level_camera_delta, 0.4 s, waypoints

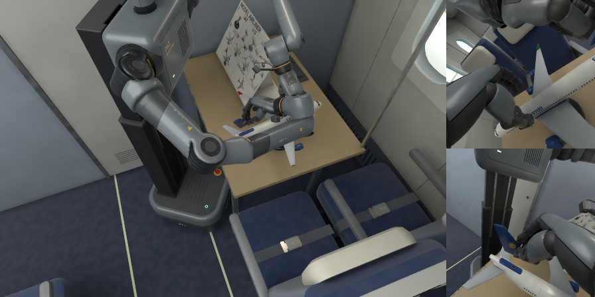R 39 865 684, -45 89 -6, -55 -22 81, 0, tips 17 40 124, 24 57 124, 6 55 125, -14 43 57. L 198 897 767, 12 99 -6, -46 10 88, 58, tips 17 -10 123, 27 -84 125, 6 -84 125, -13 -40 66. Base. Camera 1939, -5 84 55, 100 6 0

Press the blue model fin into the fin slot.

R498514495480516514501t502520492i499491496m500489495r500500500 L501504500501504501499t500500500i500500500m500499500r500500500 B500500500
